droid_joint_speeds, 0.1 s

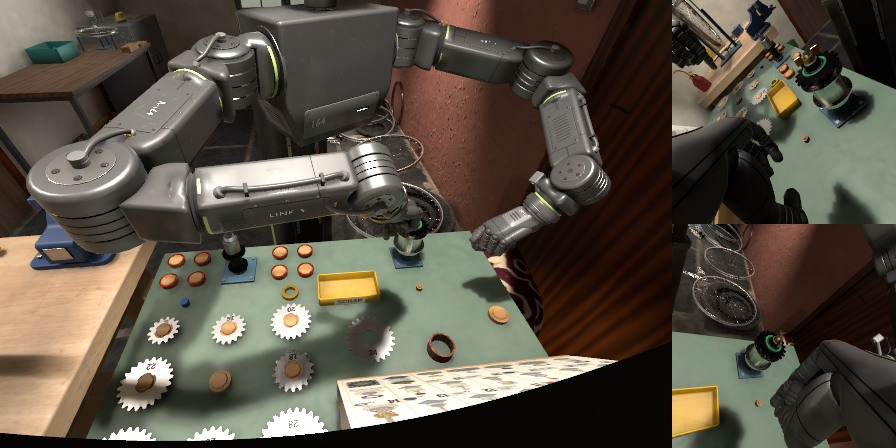R joints 79 53 -88 122 105 -59 -42, 369 -83 1018, 0 0 -100, -26 97 0, 0, tips 18 37 68, 14 40 105, 5 36 62, -8 34 55, -19 33 50. L joints 82 41 -104 87 124 -64 -88, 468 131 930, 0 0 -100, 50 87 0, 19, tips 14 -18 91, 14 -61 92, 5 -36 62, -9 -33 55, -18 -33 50. Torso joints 789. Base. Camera 637 -395 1404, -60 44 -66, 59 80 0

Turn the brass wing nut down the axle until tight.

done
